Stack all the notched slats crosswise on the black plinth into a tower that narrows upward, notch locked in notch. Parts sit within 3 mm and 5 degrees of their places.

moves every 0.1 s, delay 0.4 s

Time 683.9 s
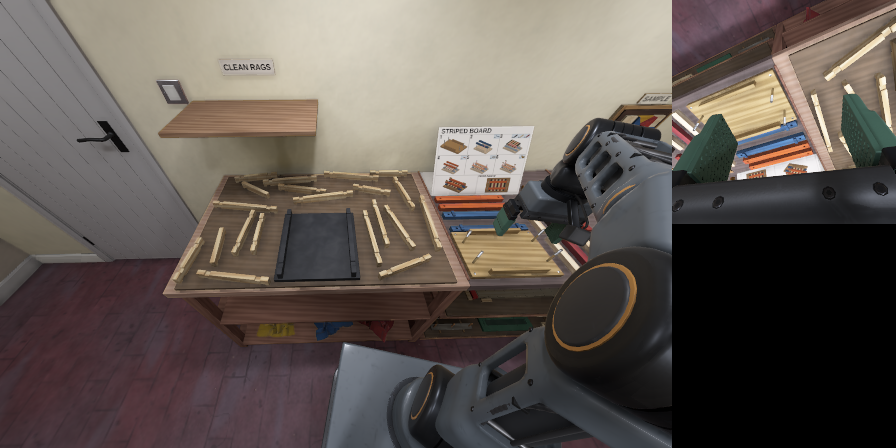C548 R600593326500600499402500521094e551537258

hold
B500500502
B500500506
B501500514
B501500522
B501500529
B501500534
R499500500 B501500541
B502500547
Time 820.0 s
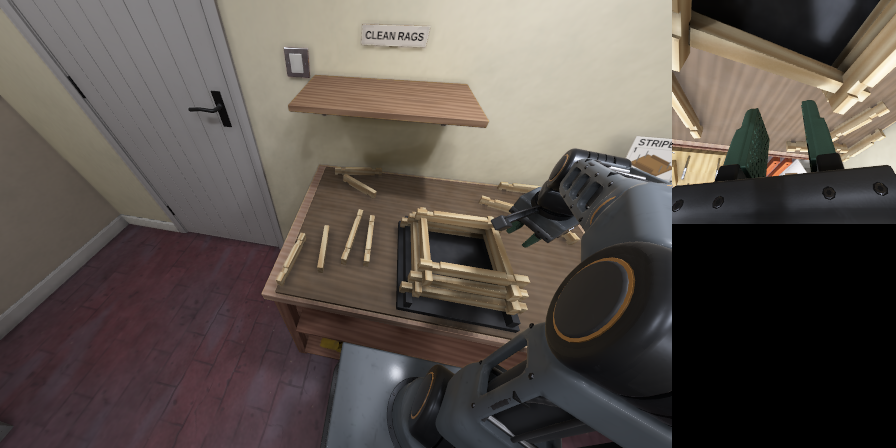C548 R611604333517597515457494590032e553538260

R546505522500483490500
R546505522500483490500
R545505522500484490500
R545505523499484489500
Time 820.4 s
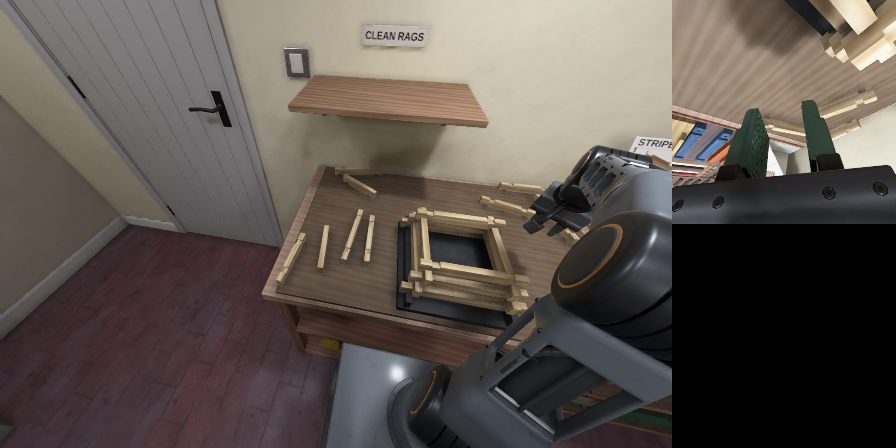C548 R630604342524595521436499577032e564541270

R545505522499484489500
R545506522499484489500
R545507522499484489500
R543510522498484489500
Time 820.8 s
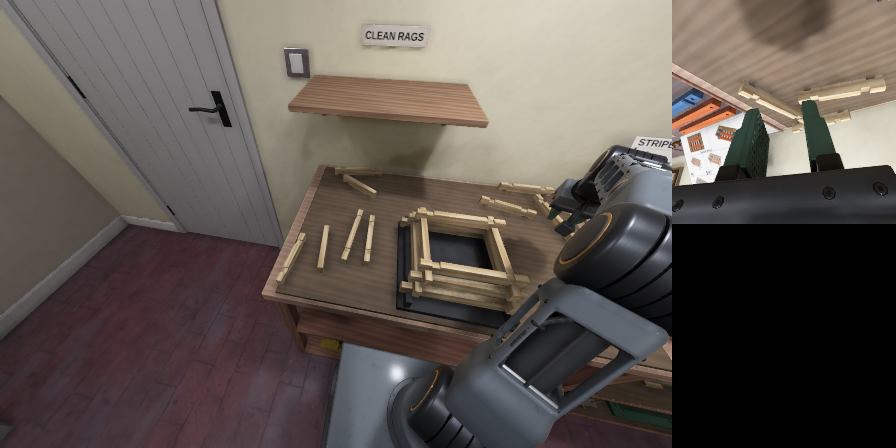C548 R649606351531591527420510559032e575548279

R540518521498484488500
R535528519498485488500
R528536517497486488500
R521540515497486488500
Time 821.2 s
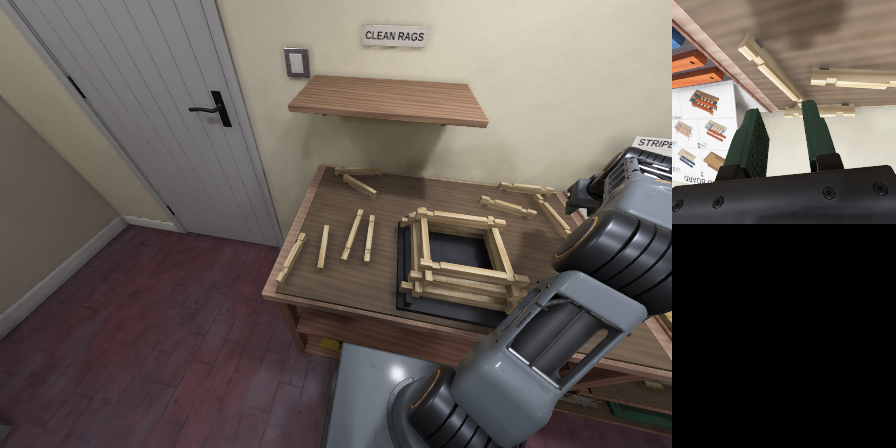C548 R668608360537587532411524539032e587559288

R515539511497487489500
R510533507498490491500
R504521504499495494500
hold
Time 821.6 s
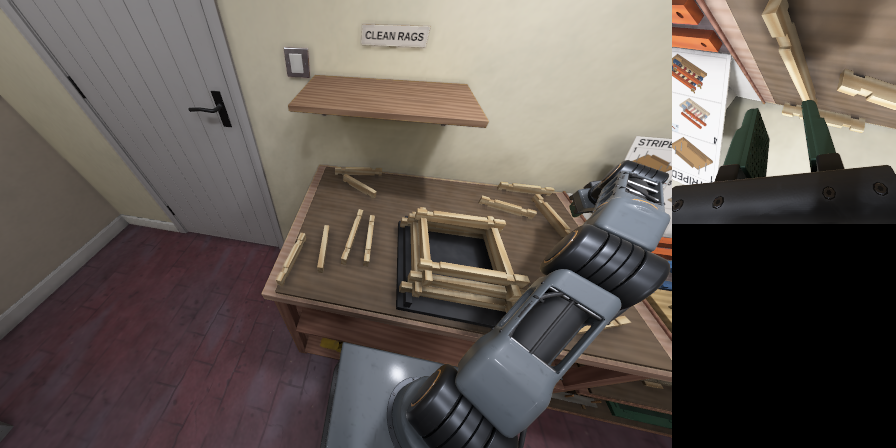C548 R683618368543582538410540517032e597574294

hold
hold
R500509501
R500516502500499501500
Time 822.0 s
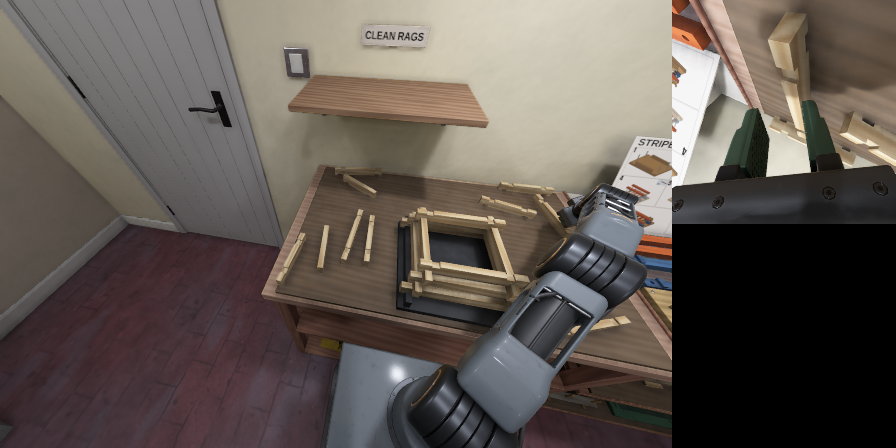C548 R687632371547578542414551503032e600581296

R502520503
R505516505
R506514505
R505510505
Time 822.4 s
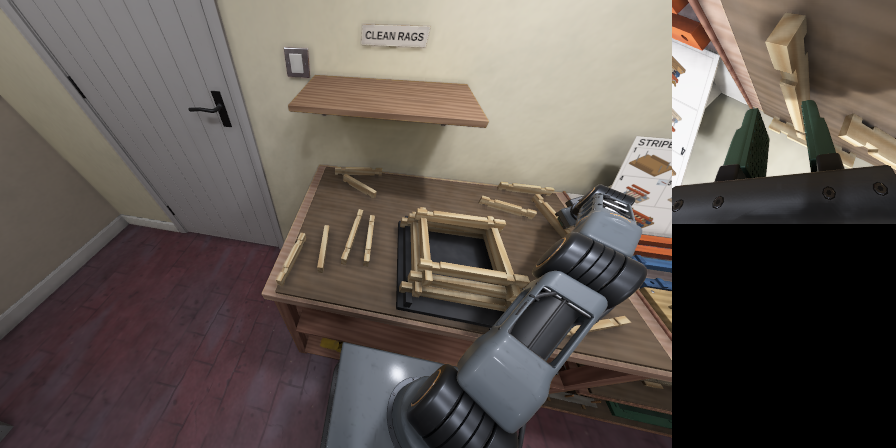C548 R687632372548577542414552503032e600581297

R503505503
hold
hold
hold
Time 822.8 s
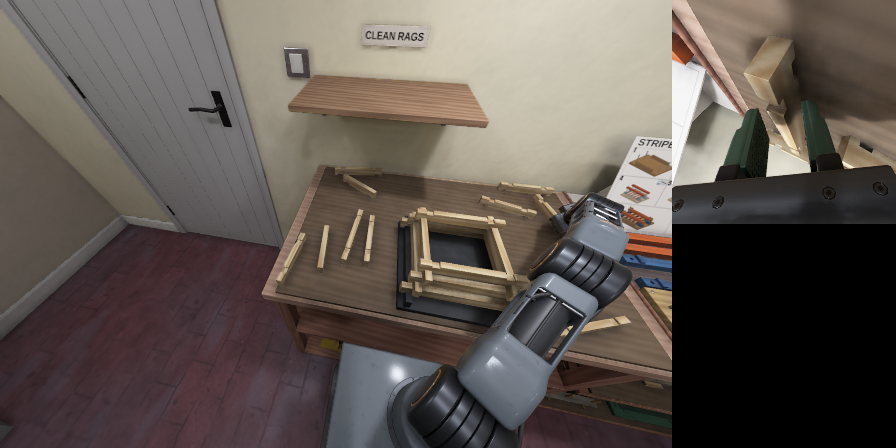C548 R689640373547578542414551502032e602587298

R500500500500500500467
hold
hold
hold
hold
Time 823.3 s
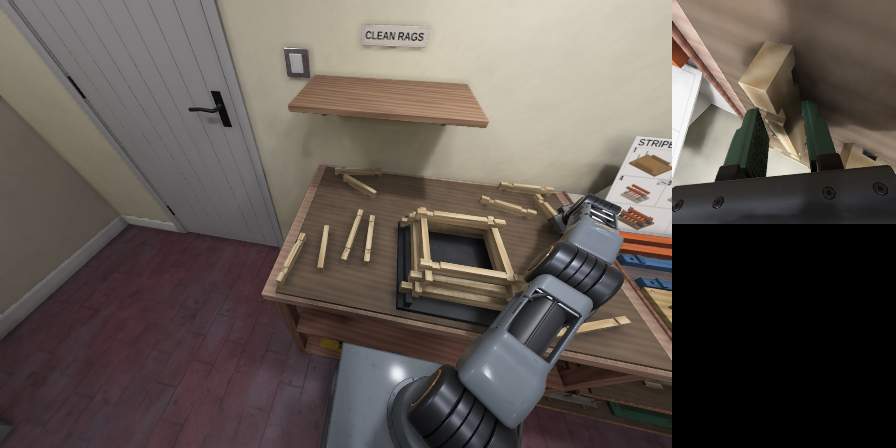C548 R690641374547578542414551502032e603589299

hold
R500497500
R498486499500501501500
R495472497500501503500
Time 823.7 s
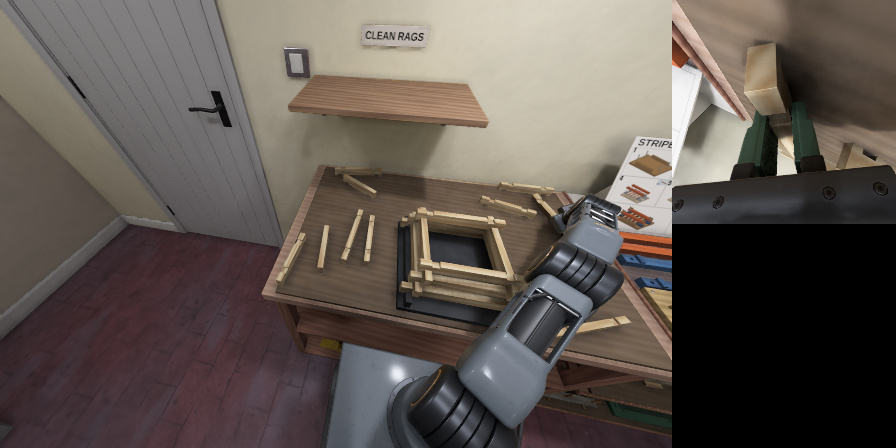C548 R690641374547578542414551502016e603589299

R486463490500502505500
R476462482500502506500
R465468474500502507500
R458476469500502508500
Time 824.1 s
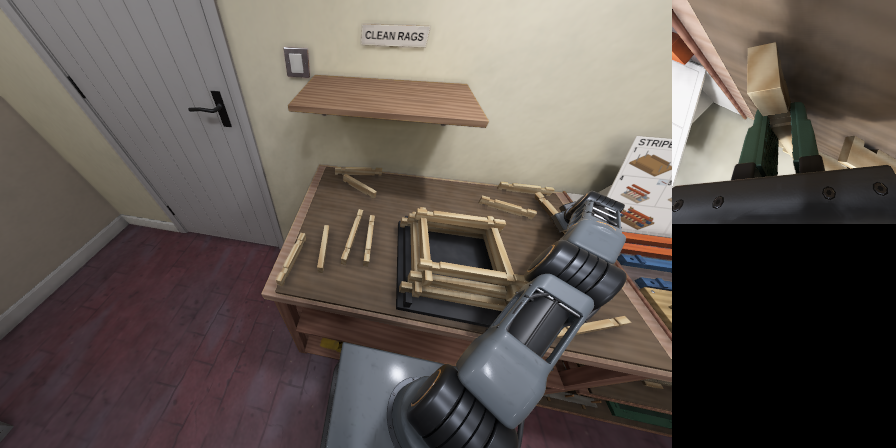C548 R689638374546578542413550503016e603588299

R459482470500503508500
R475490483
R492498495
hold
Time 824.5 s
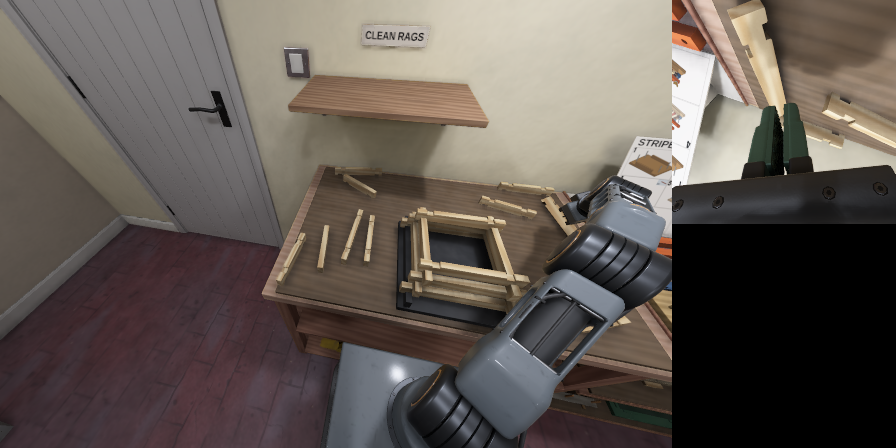C548 R678623366541582541409542506000e596571293

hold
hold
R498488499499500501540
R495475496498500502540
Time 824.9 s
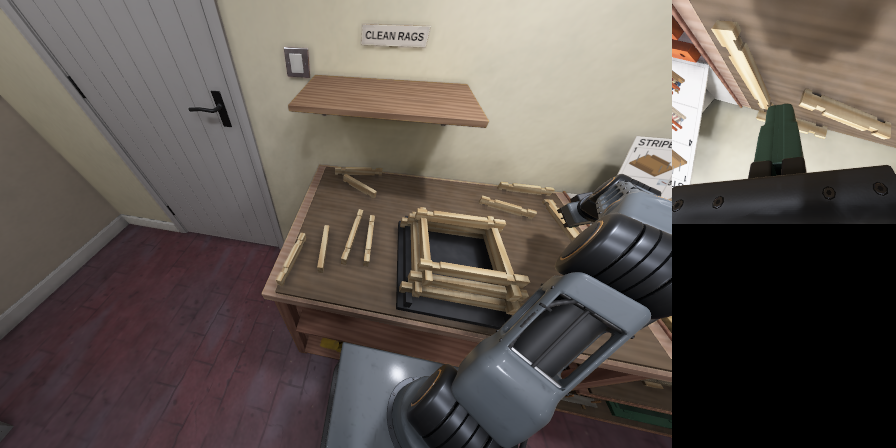C548 R669620359537584540407537508000e588559286

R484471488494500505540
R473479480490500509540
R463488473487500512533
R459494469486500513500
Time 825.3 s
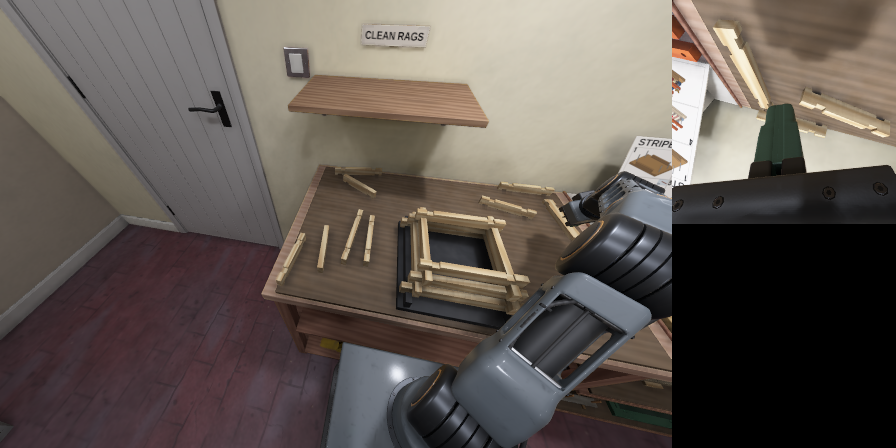C548 R669617359536585539407536507000e588559286

R460493467486500513500
R462488465486500513500
R466484465487500512500
R471483469488500511500
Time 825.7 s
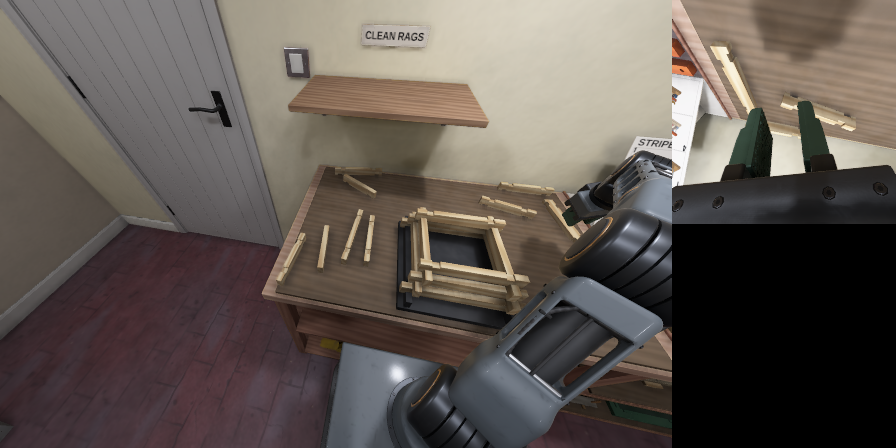C548 R657609350525593526403525503031e583553282

R477489475490500509500
R483496481492500507500
R490500489495500505500
hold
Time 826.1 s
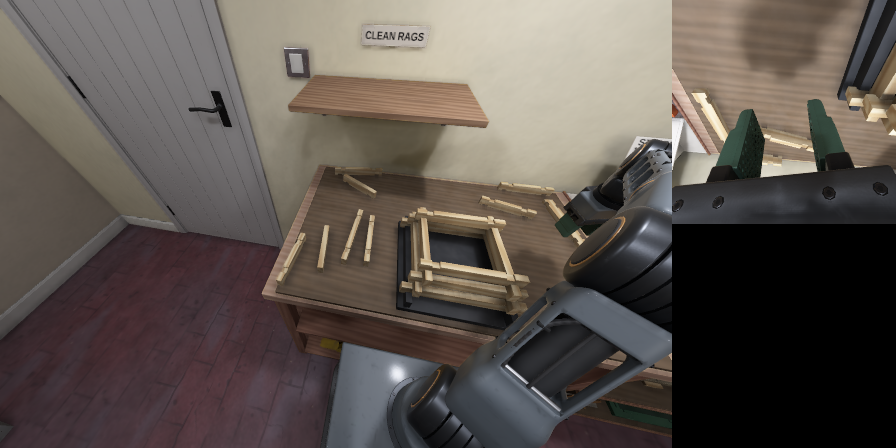C548 R642603336509599509400509500041e576547277

hold
hold
B499500501
B490500510
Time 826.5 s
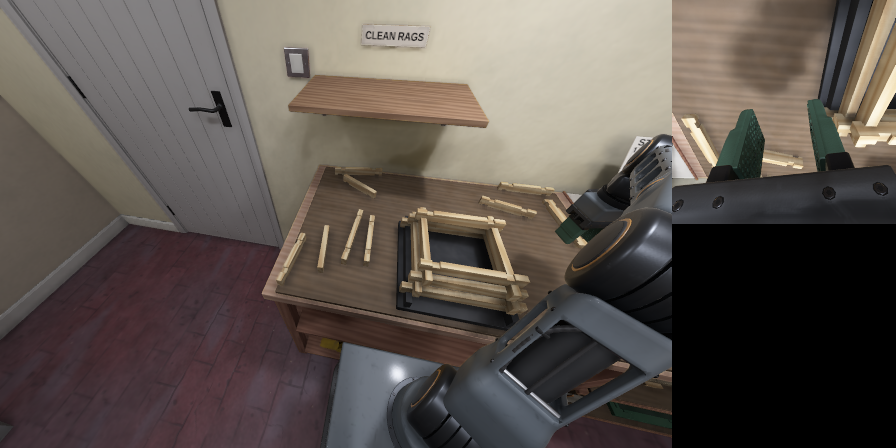C548 R636601330500600499400500500041e573545274

B475499526
R499499498 B460498544
B453498552
R499500500 B456498546
B468499533
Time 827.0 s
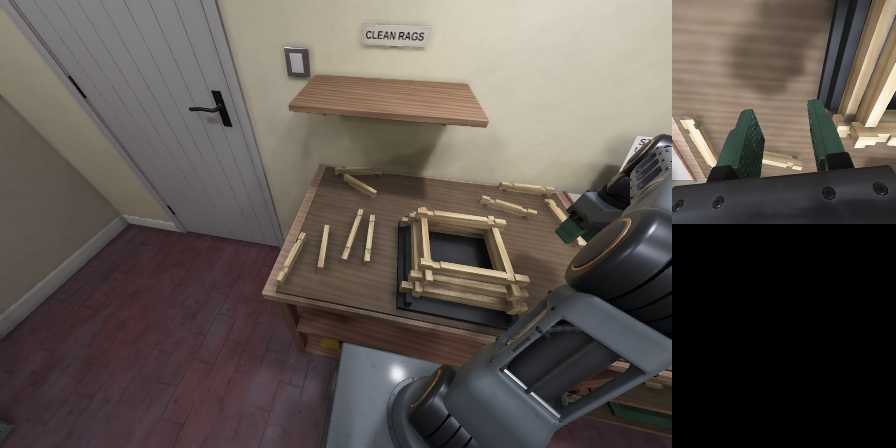C548 R636602329500600499400500500041e573545274

B485499516
R502501501 B497500505
R502501500500500500500 B501500505
B500500511
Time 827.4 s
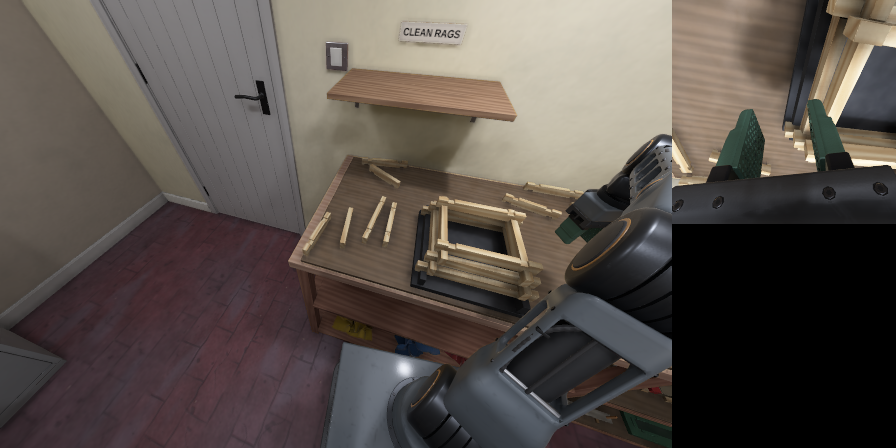C548 R636601330500600499400500500041e573545275

B498500518
B497500525
R499499501 B497500531
B497500536
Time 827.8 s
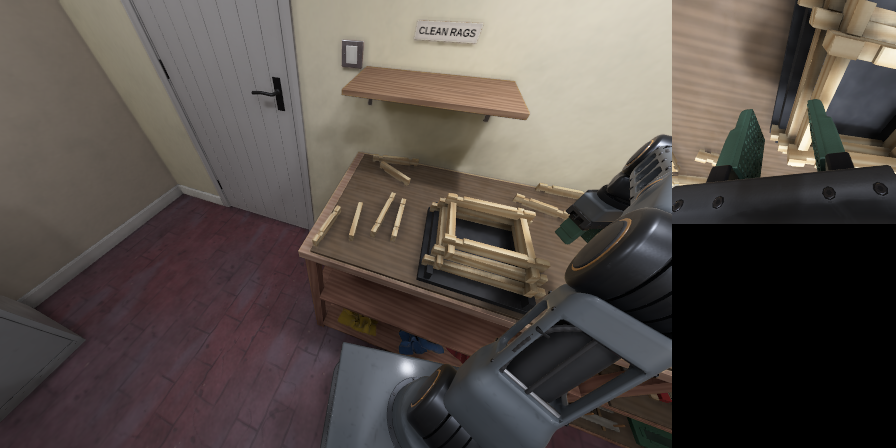C548 R636602329500600499400500500041e573545274

B497499540
B496499545
B495499550
B495499554
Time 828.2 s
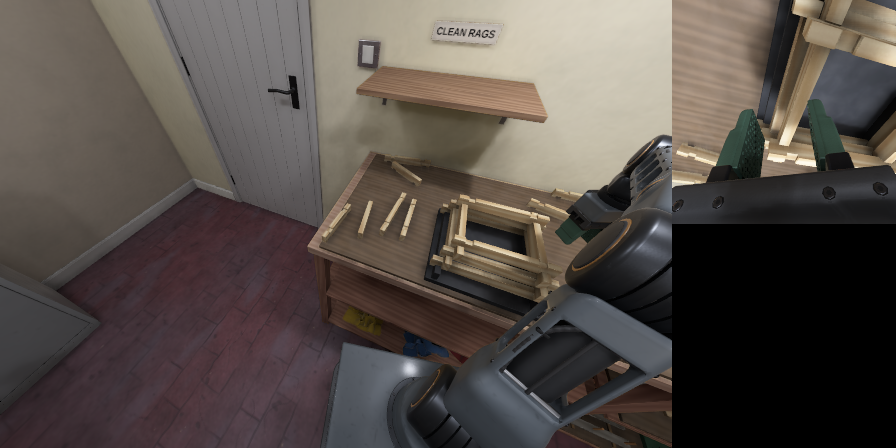C548 R636602330500600499400500500041e573545274

B495499558
B495499562
B494499566
B494499569
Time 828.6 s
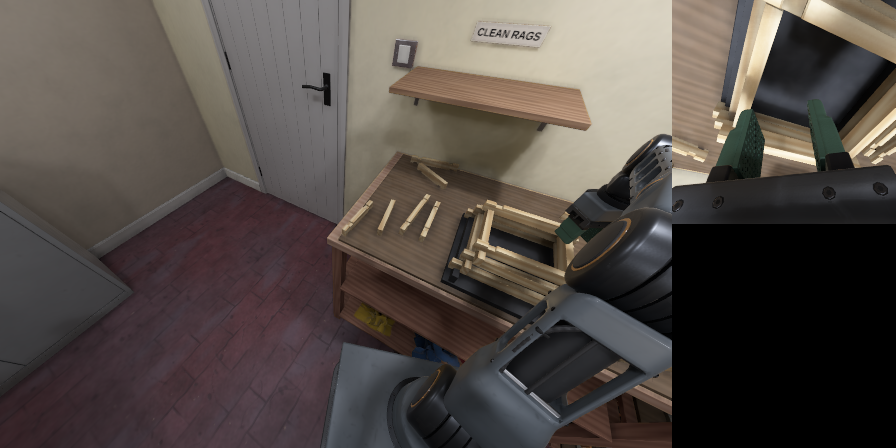C548 R636601330500600499400500500041e573545274

R499500501 B493499573
B493499577
B493499580
B493499582
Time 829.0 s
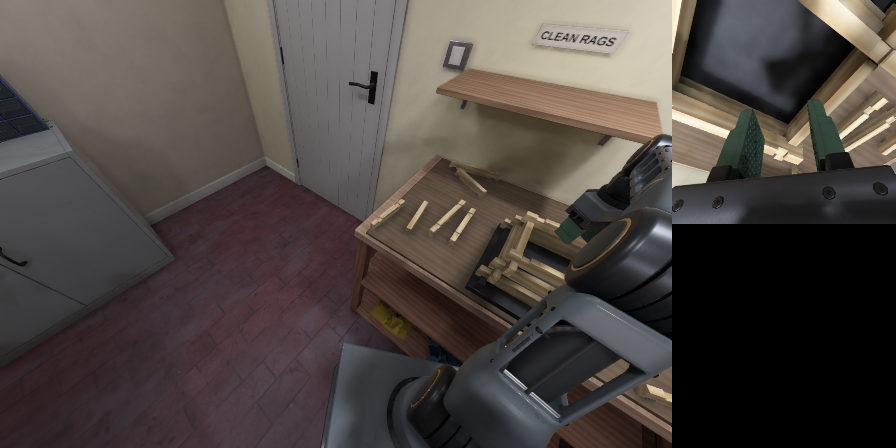C548 R636601330500600499400500500041e573545274

B493499583
B493499585
B492499587
B492499588
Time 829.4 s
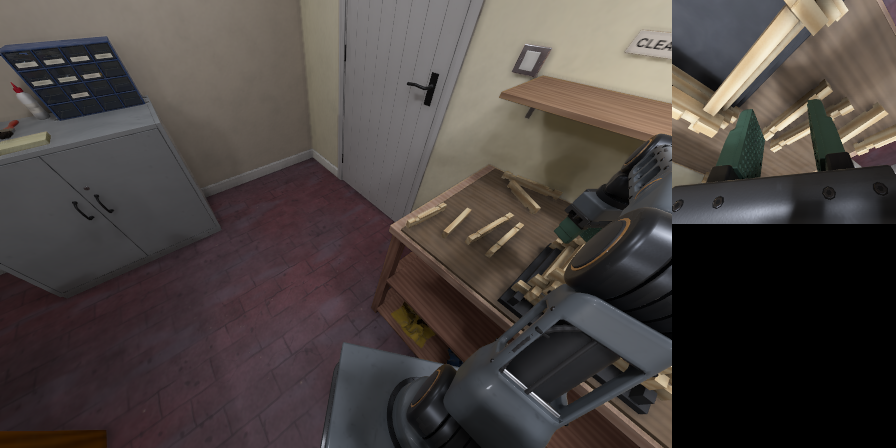C548 R635601330500600499400500500041e573545275

B492499589
B493499589
B493499589
B492499590
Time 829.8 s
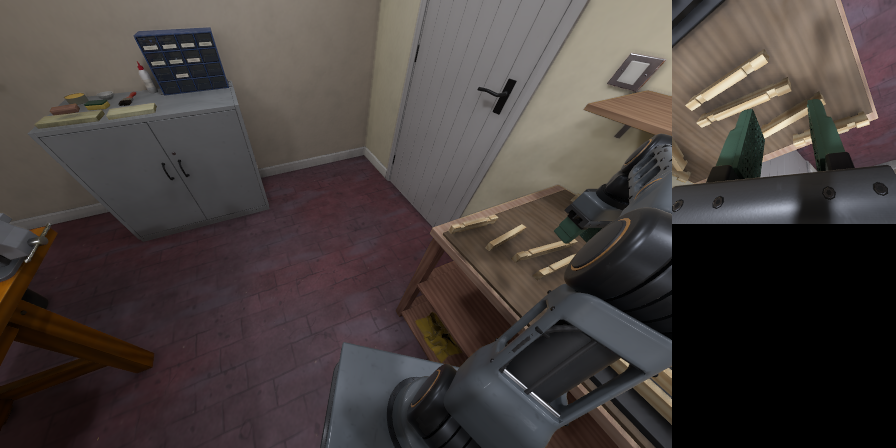C548 R635601330500600499400500500041e573545274

B492499589
B492499588
B493499587
B493499585
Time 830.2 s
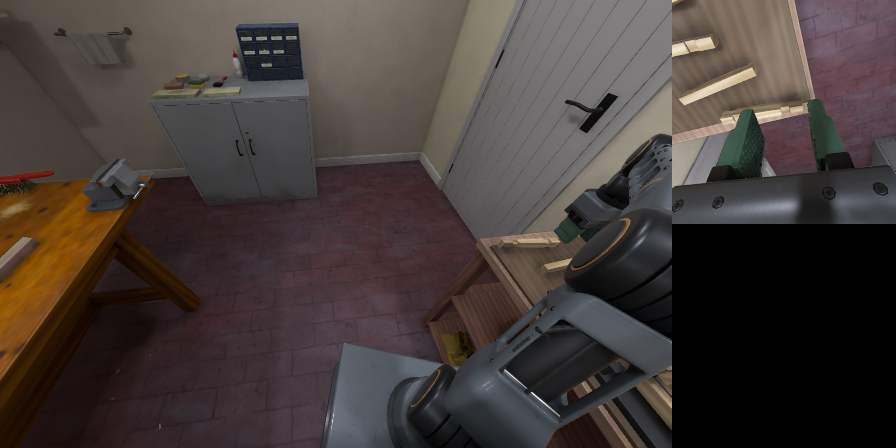C548 R635601330500600499400500500041e573545275

B493499583
B493498581
B493499578
B494498575
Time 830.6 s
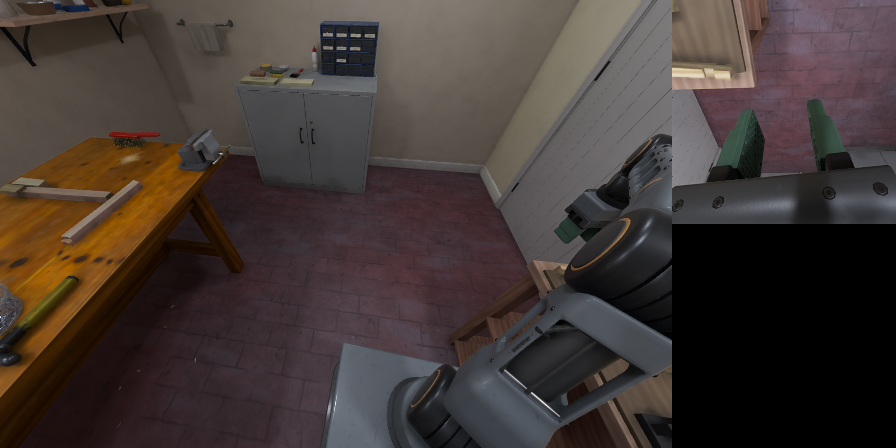C548 R635601330500600499400500500041e573545275

B494498572
B494498569
B495498564
R501500499 B495499559
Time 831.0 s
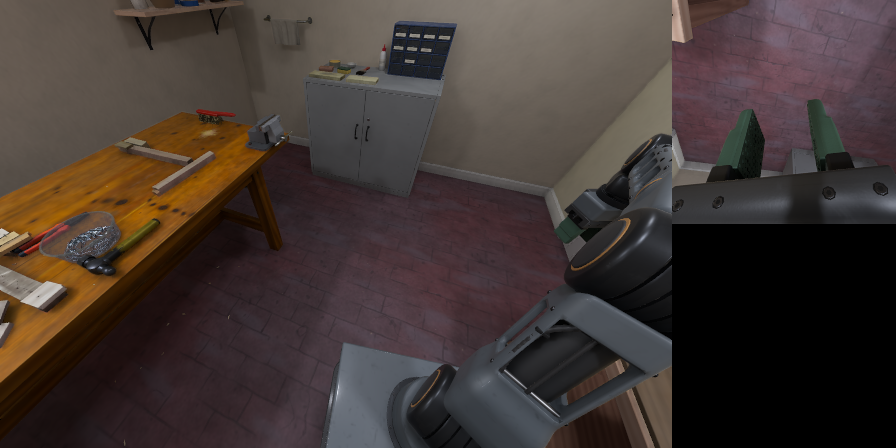C548 R635601330500600499400500500041e573545274

B496498556
B496498553
B496498549
B496499543
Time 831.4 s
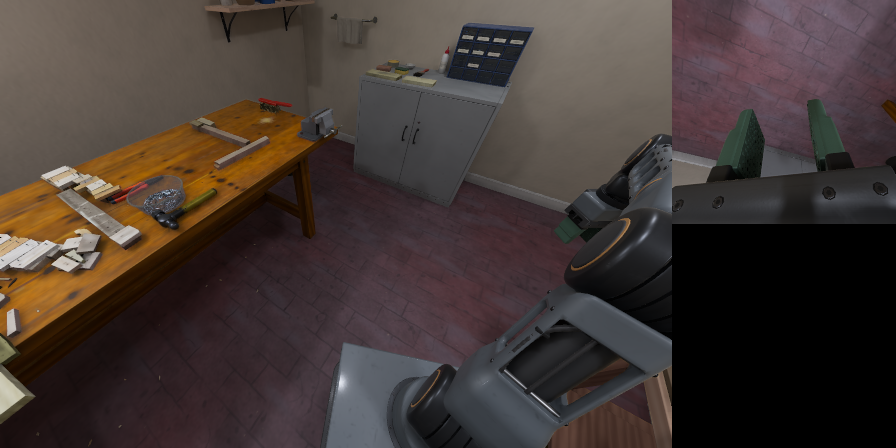C548 R635601330500600499400500500041e573545275

B497499537
B498499531
B499499528
B499499523
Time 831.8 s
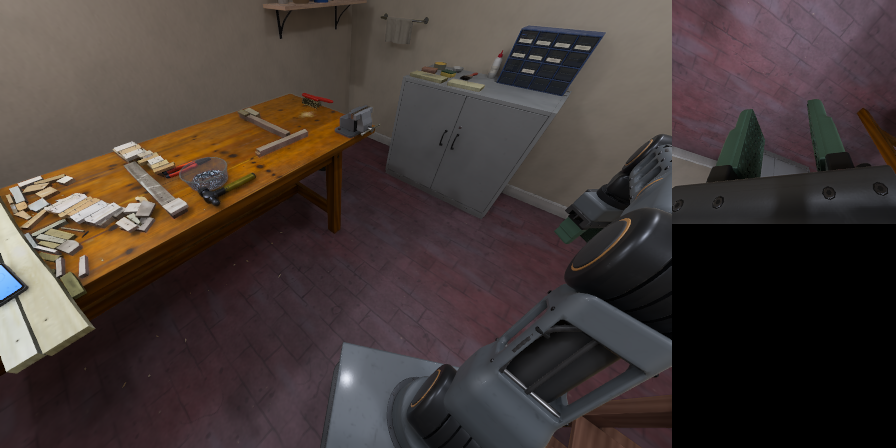C548 R636601330500600499400500500041e573545274

R501500500 B499499518
R501500499 B499499512
B500499505
B500499500
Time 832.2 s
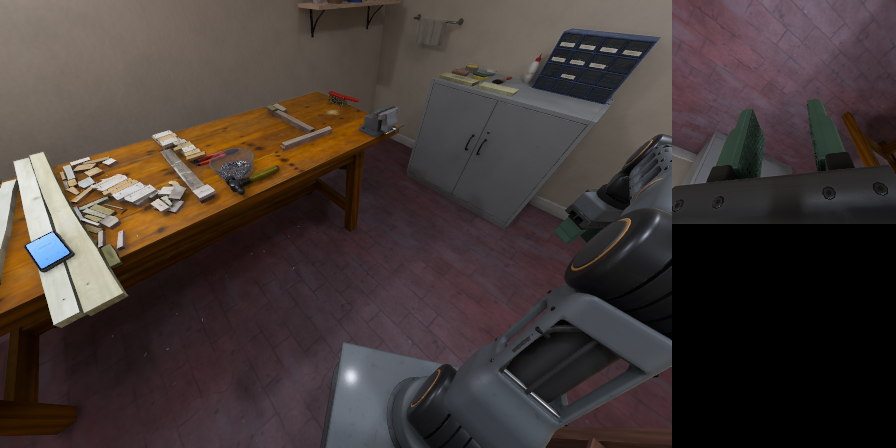C548 R636601330500600499400500500041e573545275

B499499494
B498499487
B497499479
B496499472
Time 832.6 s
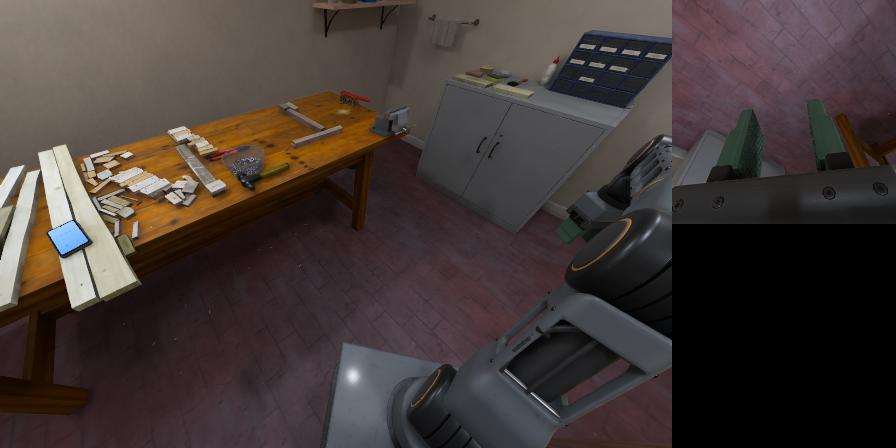C548 R636601330500600499400500500041e573545274

R501500499 B495499467
B494499460
B493499455
B491499449
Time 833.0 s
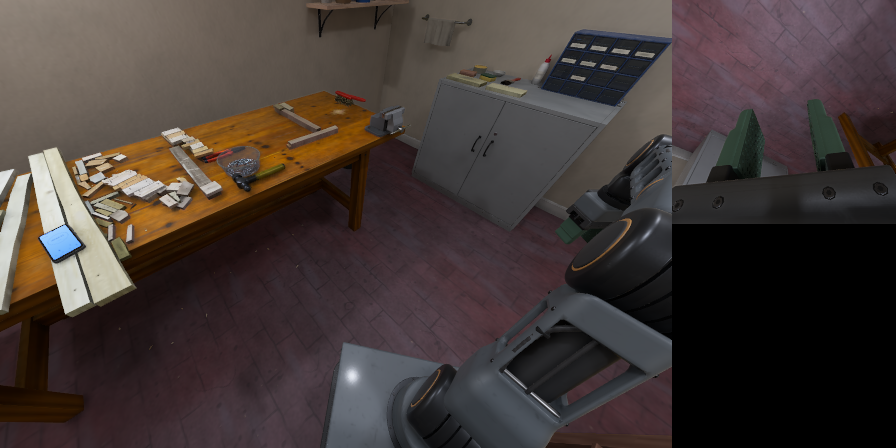C548 R636601330500600499400500500041e573545274

B490499443
B489499436
B489499430
B488499426
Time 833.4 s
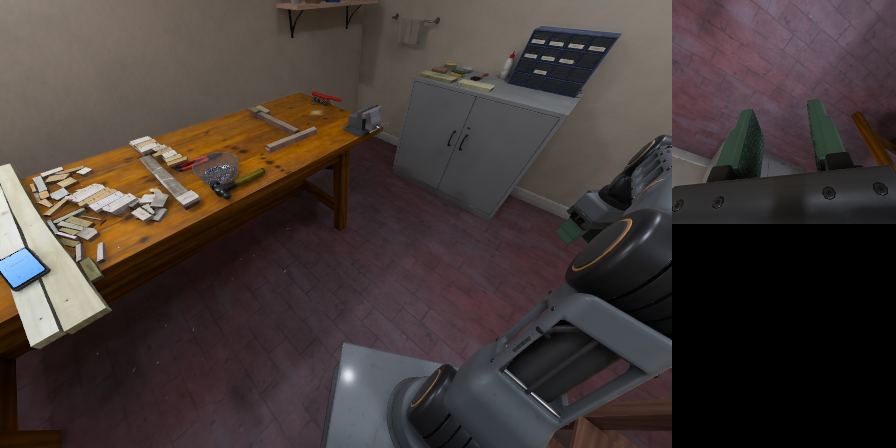C548 R636602329500600499400500500041e573545274

R500500499 B487499422
B486500418
B485500413
R501500500 B485500410
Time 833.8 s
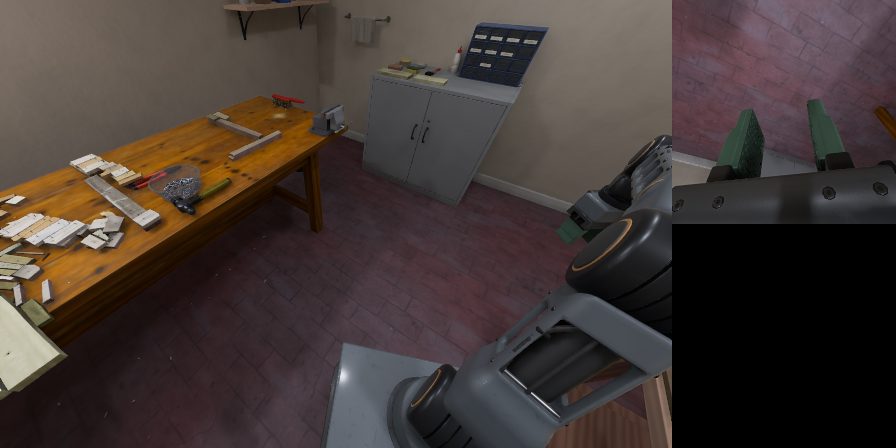C548 R636602329500600499400500500041e573545274

B485500409
B485500406
B484500405
B484500403
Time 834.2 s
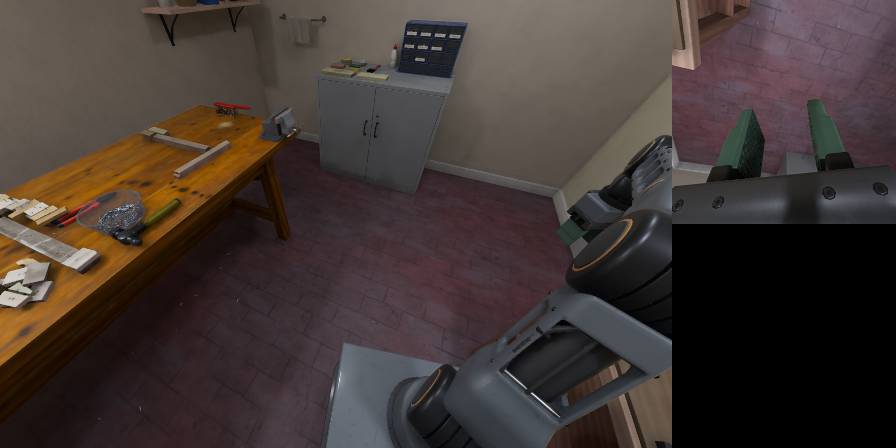C548 R636602329500600499400500500041e573545274

B484500401
R500500500500501500500 B484500401
B484500402
B485500402
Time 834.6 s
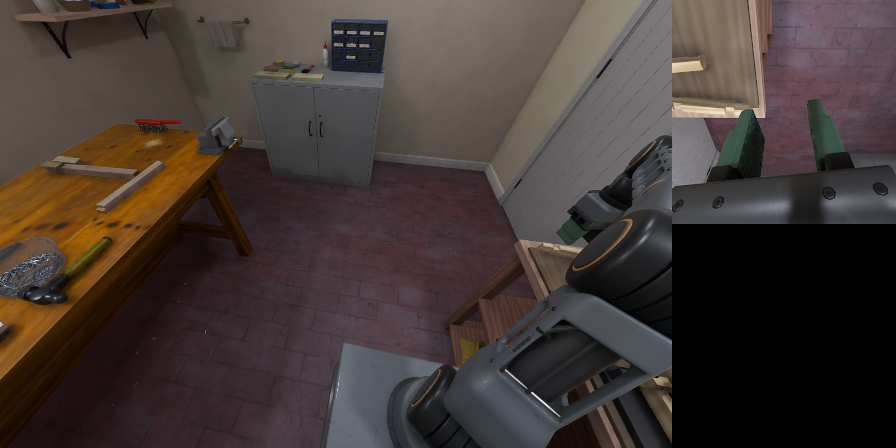C548 R636602329500600499400500500041e573545274

B485500404
B485500405
B485500407
B485500408
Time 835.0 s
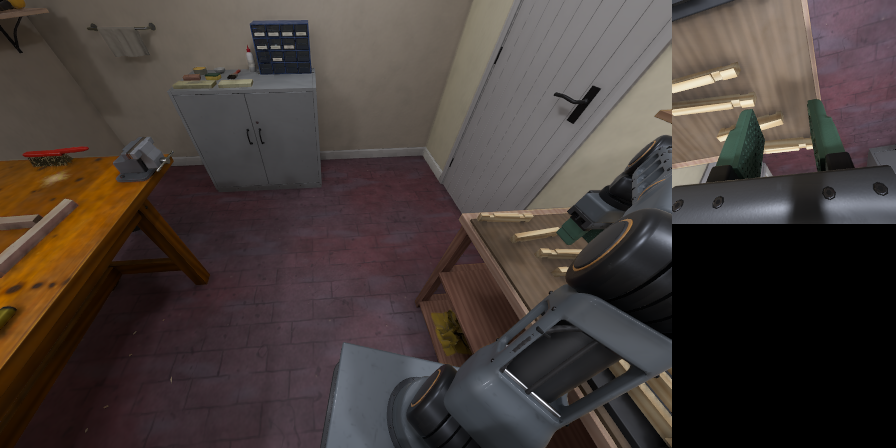C548 R636602329500600499400500500041e573545274

B485500412
B486500415
B487500419
B488500424
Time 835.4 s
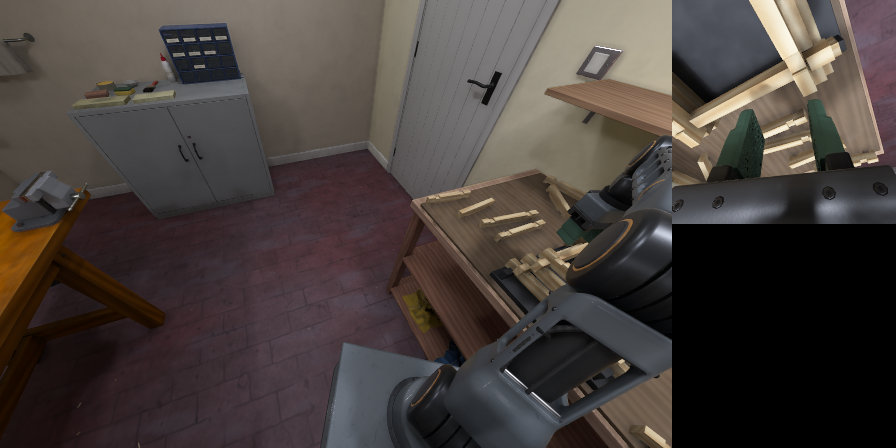C548 R636602329500600499400500501041e573545274

B488500429
B489500433
R499500500 B490500439
R499500501 B491500444
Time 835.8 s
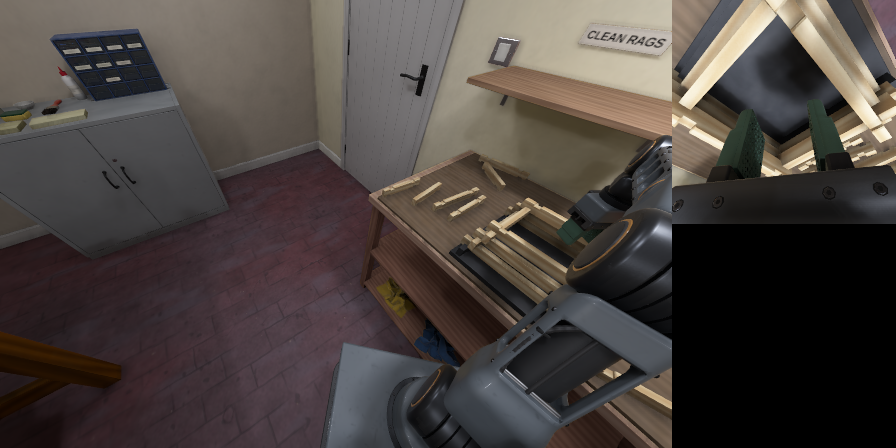C548 R636602329500600499400500501041e573545274

B491500451
B492500456
R500500500500499500500 B494500463
B495499470
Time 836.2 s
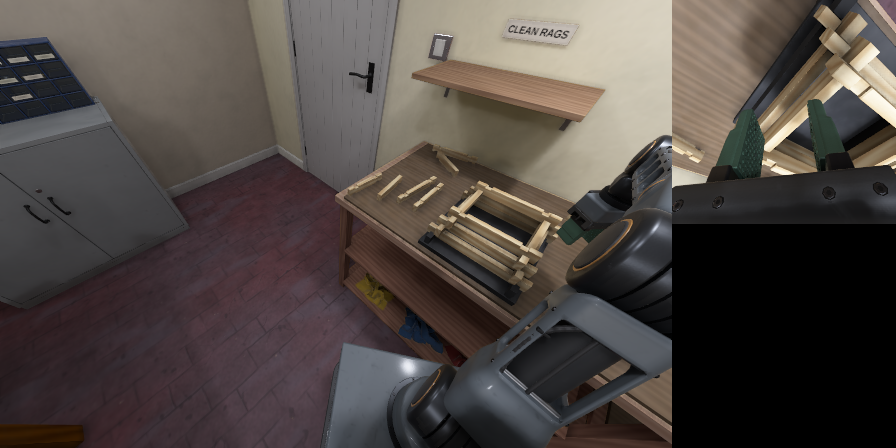C548 R636602329500600499400500501041e573545274

R500500501 B496499478
B497499485
R499500501 B498499491
B500499495
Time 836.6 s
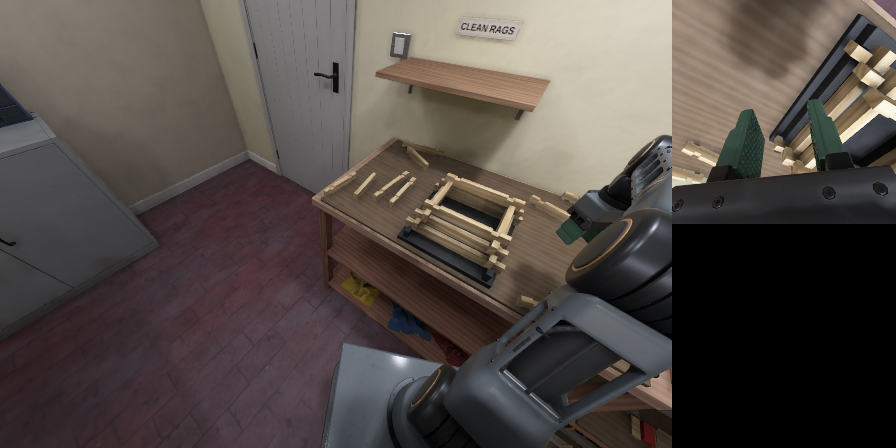C548 R636602329500600499400500500041e573545274

B507499489
B517499474
R502501501 B528499461
R501500500 B536498453
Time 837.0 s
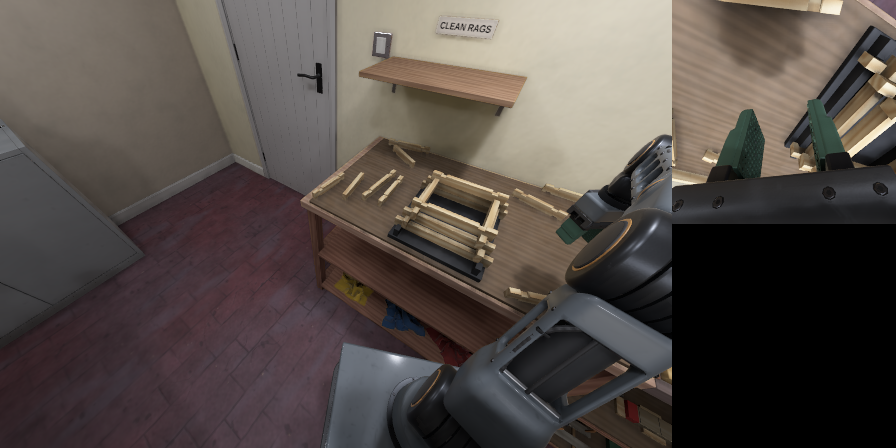C548 R636602329500600499400500500041e573545274

R501500500 B541498446
B544498438
B545498437
B542498440
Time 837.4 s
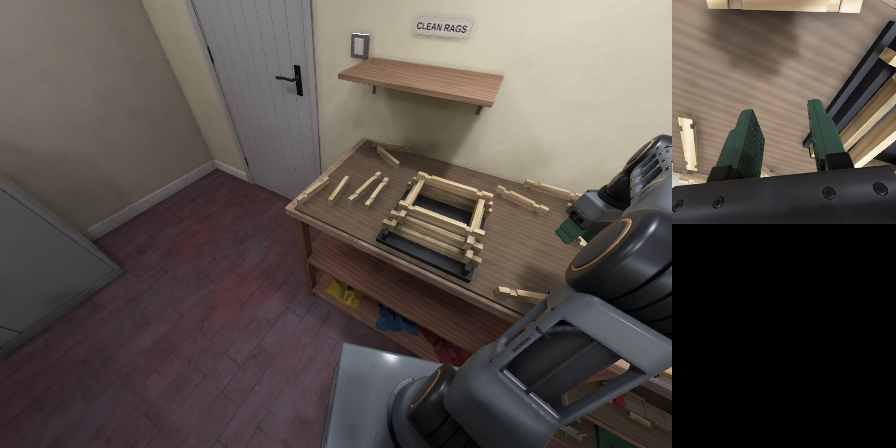C548 R636602330500600499400500500041e573545275

B537499446
B528499459
B519500474
B509500489
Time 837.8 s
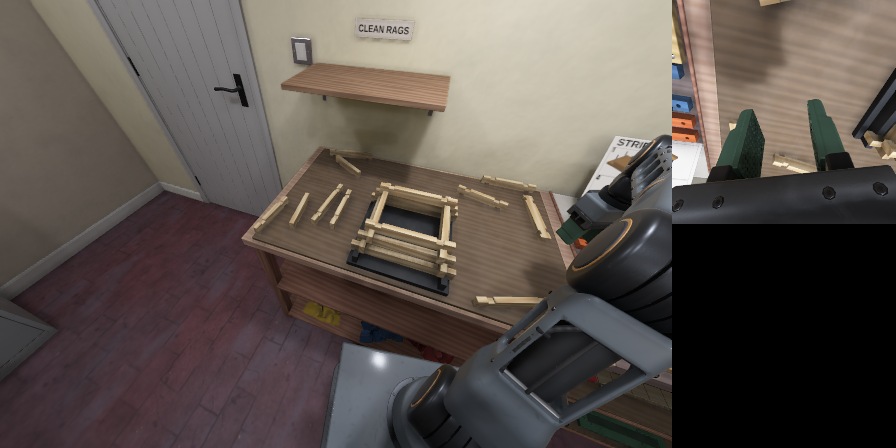C548 R636602329500600499400500500041e573545274

R498500500
R498499500
hold
hold
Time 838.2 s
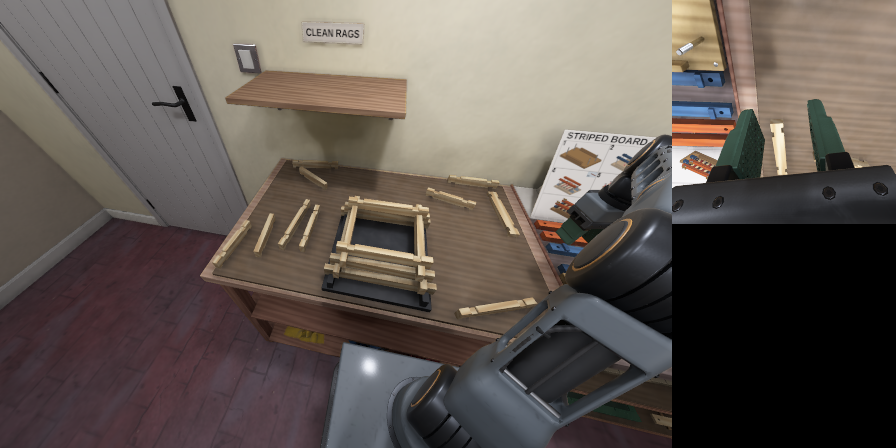C548 R636602329500600499400500500041e573545274

hold
hold
hold
hold
